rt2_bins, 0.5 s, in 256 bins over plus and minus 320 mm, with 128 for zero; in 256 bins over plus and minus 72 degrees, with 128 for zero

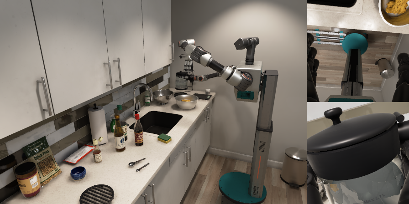R 805 -542 1158, 100 -3 0, -3 -98 -18, 126, tips 0 -74 145, 23 64 147, 0 72 146, -23 80 143. L 551 -8 1366, 0 0 -100, 0 -100 0, 126, tips 0 76 145, 23 -74 147, 0 -74 147, -23 -74 147. Base. Camera -48 1925 1785, 43 -84 -34, -90 -44 -4

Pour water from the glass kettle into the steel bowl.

0 110 151 132 114 128 153 27 128 128 128 128 128 128 128 128 128 128 128 128 128 128 128 128 128 128 0 128 128 128 128 128 128 128 128 128 128 128 128 128 128 128
